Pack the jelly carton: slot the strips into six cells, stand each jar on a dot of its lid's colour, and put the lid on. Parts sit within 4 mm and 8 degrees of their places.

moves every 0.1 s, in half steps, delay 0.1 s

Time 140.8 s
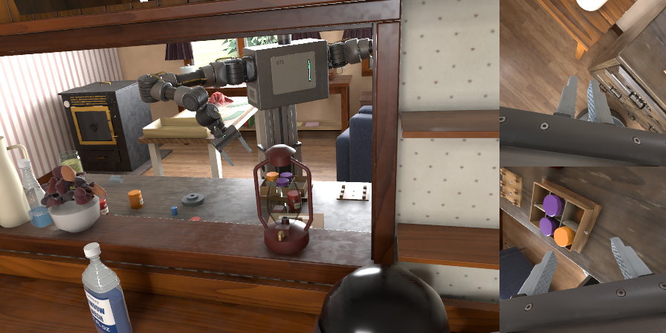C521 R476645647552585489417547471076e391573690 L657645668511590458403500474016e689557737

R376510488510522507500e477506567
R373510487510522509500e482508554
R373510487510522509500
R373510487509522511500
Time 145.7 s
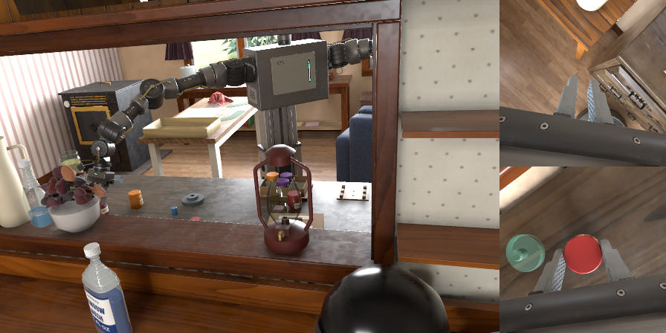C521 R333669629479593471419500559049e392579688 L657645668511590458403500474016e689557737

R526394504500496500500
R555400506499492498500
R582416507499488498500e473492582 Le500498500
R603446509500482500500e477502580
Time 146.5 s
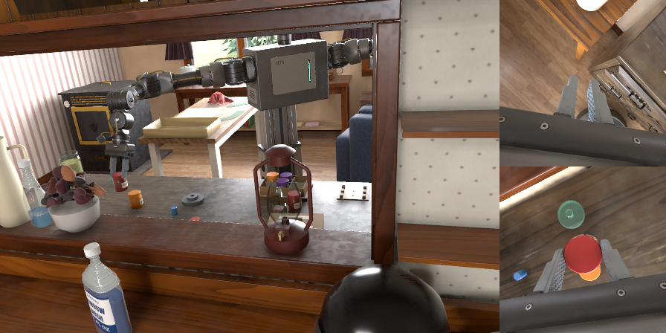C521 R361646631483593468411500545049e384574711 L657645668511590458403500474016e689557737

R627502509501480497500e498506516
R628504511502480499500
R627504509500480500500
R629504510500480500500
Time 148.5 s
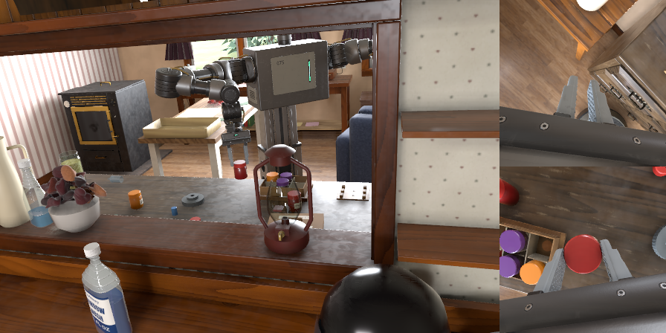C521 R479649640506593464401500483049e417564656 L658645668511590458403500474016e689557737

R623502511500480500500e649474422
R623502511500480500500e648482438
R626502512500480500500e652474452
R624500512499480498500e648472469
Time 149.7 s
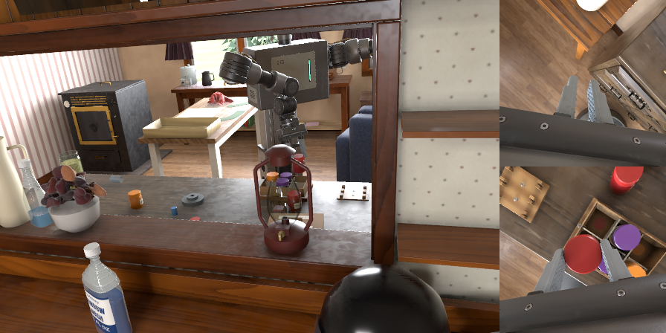C521 R536650645517593468411500455049e483554635 L658645668511590458403500474016e689557737

hold
hold
R497510499
R498524496498500501500
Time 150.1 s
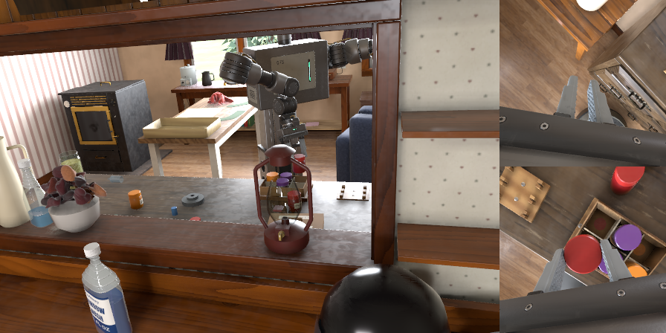C521 R536650645517593468411500455049e483554635 L658645668511590458403500474016e689557737

R498540496
R499544498
R498540501
R498536501
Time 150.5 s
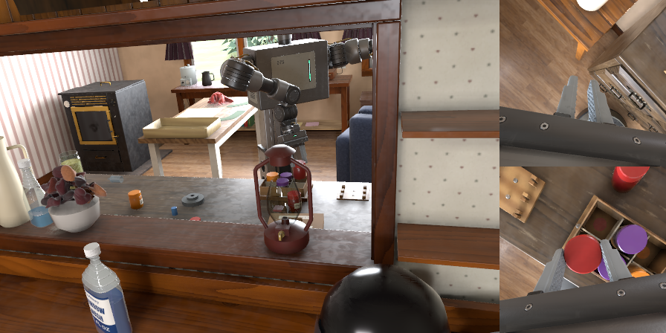C521 R536658644516593467411500455049e484560634 L658645668511590458403500474016e689557737

R501536502
R501540502
R500542500
R498540501
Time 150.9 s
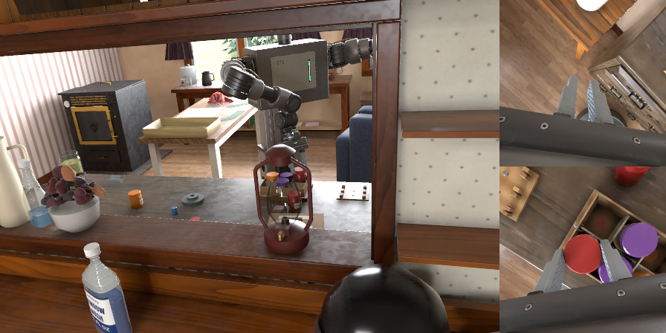C521 R536665644516593468411500454049e484567634 L658645668511590458403500474016e689557737

R500530500
R500516500
R501506502
hold
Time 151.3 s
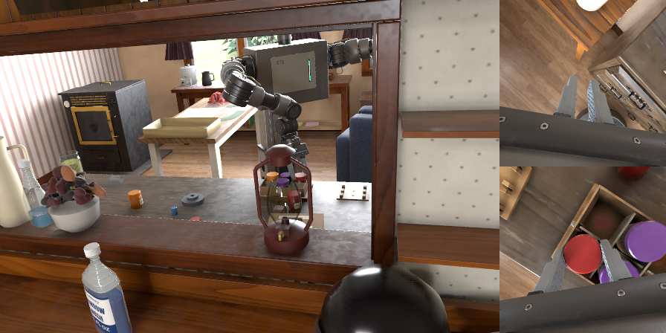C521 R536671644516593467411500455049e484573634 L658645668511590458403500474016e689557737

hold
hold
R498500501500500500510
R498500501500500500509
hold
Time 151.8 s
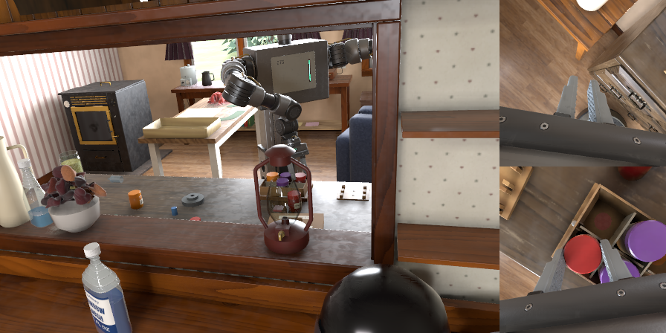C521 R536671644516593467411500455051e484573634 L658645668511590458403500474016e689557737

R500500500
R500496500
R500474500e504472500
R498446496e503442501
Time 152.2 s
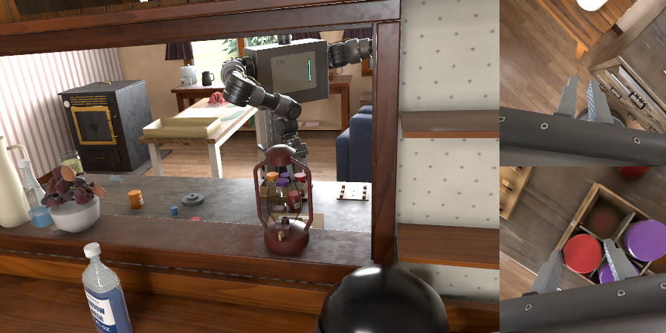C521 R536670644516593467411500455058e484573634 L658645668511590458403500474016e689557737

R494418483500502500500e484422503
R489410466500504500518e463420506
R477432434499506498500
R469466406497506499500
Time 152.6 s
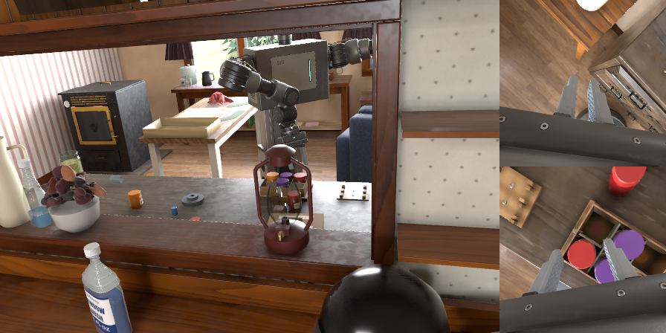C521 R535656640516593467410500456060e481561634 L658645668511590458403500474016e689557737

R461498388497508499500
R462512386497508497500
R462526390497510497500
R467536401495508498500e460532503
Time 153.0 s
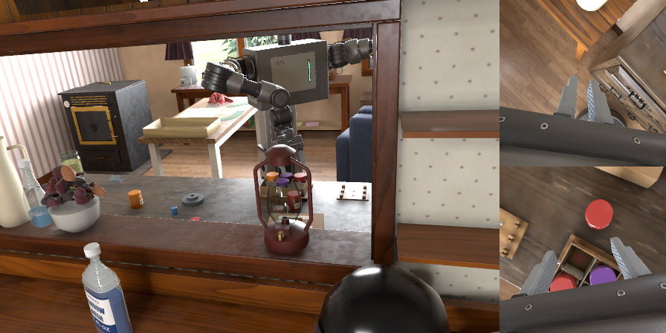C521 R528655620515592465408500461076e466560635 L657645668511590458403500474016e689557737

R477546434497506499500e482534499
R489548466e497534497
R498536490
hold
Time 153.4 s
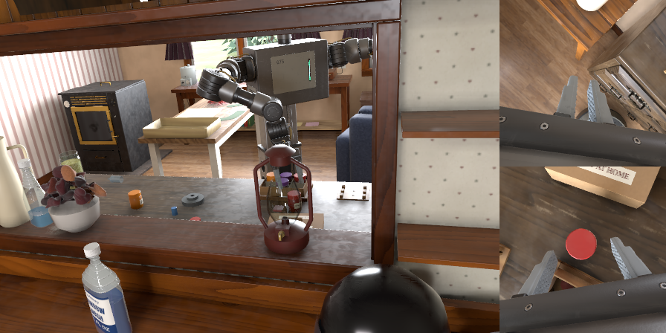C521 R524663608515592463407500464076e461566635 L658645668511590458403500474016e689556737

hold
hold
hold
hold
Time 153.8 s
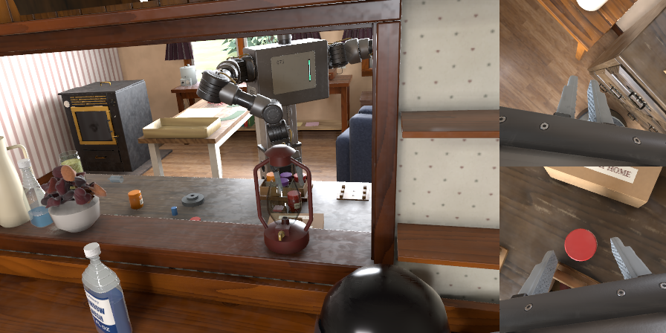C521 R524664608515592463407500464076e461568635 L658645668511590458403500474016e689557737

R507512490498500501500
R512526484
R511538486
R506536493
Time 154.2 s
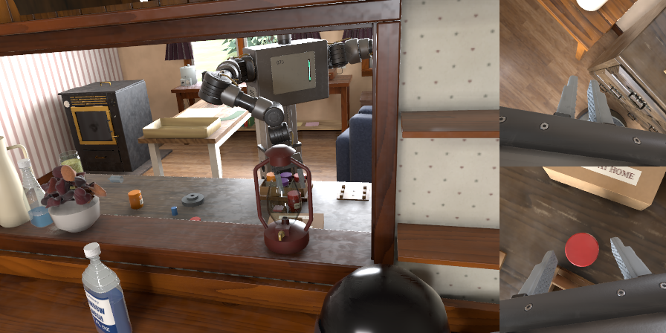C521 R525667606514592462407500464076e462570635 L658645668511590458403500474016e689557737

R502524499
hold
hold
R500498500500500500460
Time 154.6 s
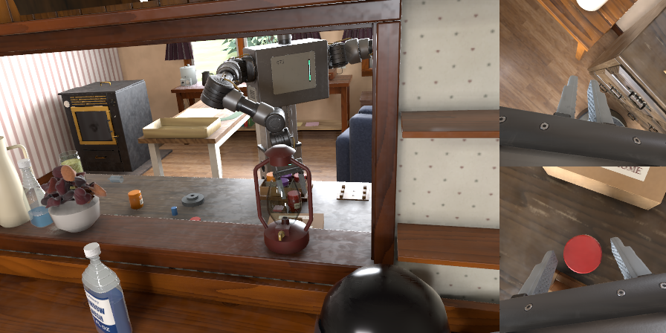C521 R526671606514591462407500464076e464573635 L658645668511590458403500474016e689557737

R500500500
hold
hold
hold
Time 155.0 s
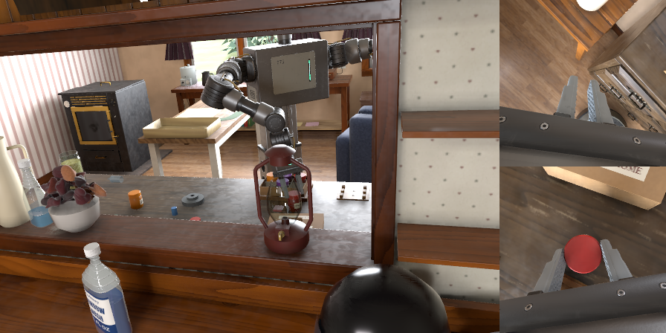C521 R526671606514592462407500464049e464573635 L658645668511590458403500474016e689557737

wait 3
R500472500
R499444503
R501408508e491434504
R501396526500498500500e490424507
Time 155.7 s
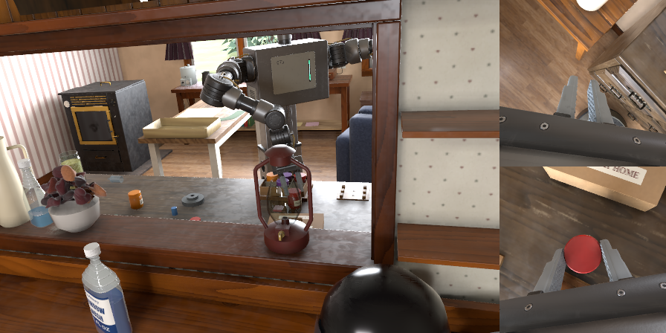C521 R526667605514592462407500464049e463570635 L658645668511590458403500474016e689557737

R505400555500494500500e491428509
R506422583500492500500e497440508
R507456604500490500500e511460504
R507482609500490500500e524474500
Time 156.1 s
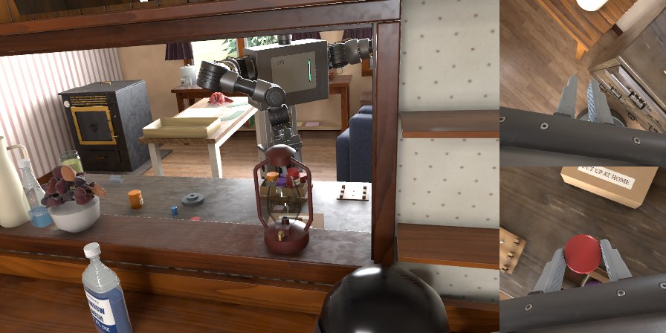C521 R526649615516591463408500461049e461557636 L658645668511590458403500474016e689557737

R506500596500490500500e531490497
R504504573500492500500e531494497
R503504540
hold
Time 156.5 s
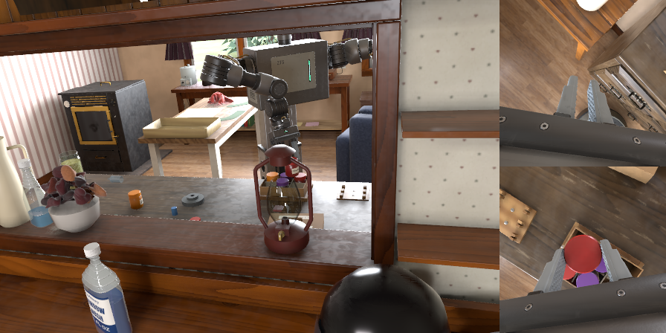C521 R527647632518591463410500455049e466554636 L658645668511590458403500474016e689557737

R500500504
hold
hold
R515508489
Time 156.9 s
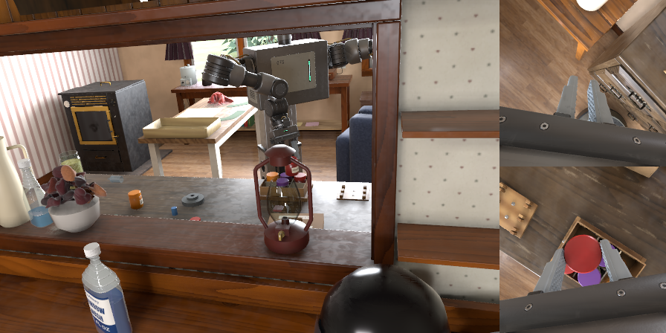C521 R527648634518591464411500455049e467554636 L658645668511590458403500474016e689557737

R527520477501498502500
R525538478
R514552487
R503552497
